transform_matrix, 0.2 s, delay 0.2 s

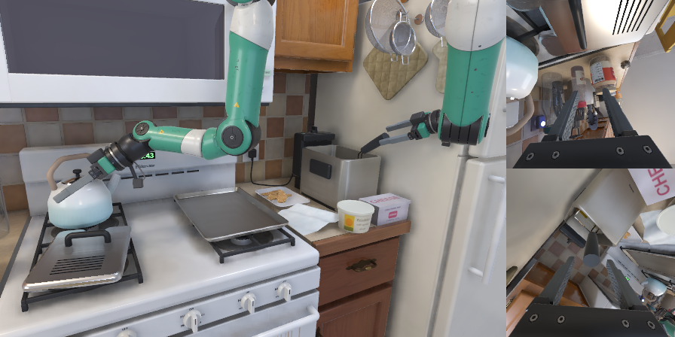R 487 -97 297, 45 81 -37, -82 21 -53, 62. L -154 607 183, -54 63 -56, -79 -60 8, 46. Base. Camera -652 -79 446, 90 36 -25, 38 -93 2
right matrix: 0.354 -0.818 0.453 0.487 -0.543 0.214 0.812 -0.097 -0.761 -0.534 -0.369 0.297; gripper: 0.062
left matrix: 0.284 -0.795 -0.536 -0.154 -0.490 -0.601 0.631 0.607 -0.824 0.084 -0.560 0.183; gripper: 0.046
base: 0.000 0.000 0.000

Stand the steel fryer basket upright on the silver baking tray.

right matrix: 0.354 -0.819 0.453 0.528 -0.550 0.209 0.809 -0.047 -0.757 -0.535 -0.376 0.251
left matrix: 0.284 -0.795 -0.536 -0.154 -0.491 -0.601 0.631 0.607 -0.824 0.084 -0.561 0.183
